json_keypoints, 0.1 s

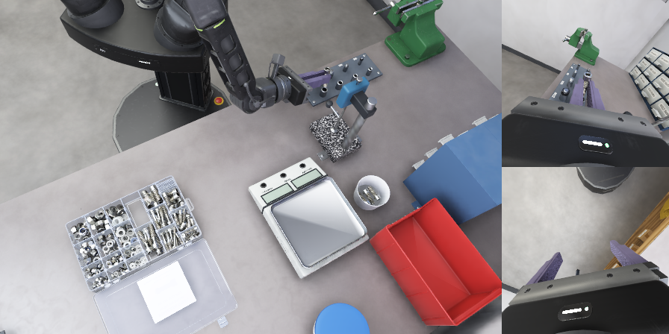R 560 -325 180, 0 0 -100, 0 100 0, 110. L 125 586 85, -70 66 -28, 63 75 21, 11. Camera 837 533 925, -41 -7 -91, -28 96 5
{"right": {"points": [559.8, -325.3, 300.3, 559.6, -390.4, 180.3, 559.6, -260.4, 180.3]}, "left": {"points": [208.9, 506.6, 118.0, 135.1, 597.5, 87.9, 115.9, 574.7, 81.5]}}

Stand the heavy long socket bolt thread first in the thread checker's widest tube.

{"right": {"points": [559.6, -325.5, 300.3, 559.5, -390.5, 180.3, 559.4, -260.5, 180.3]}, "left": {"points": [211.6, 508.4, 113.7, 136.8, 598.1, 83.0, 119.5, 577.7, 77.3]}}
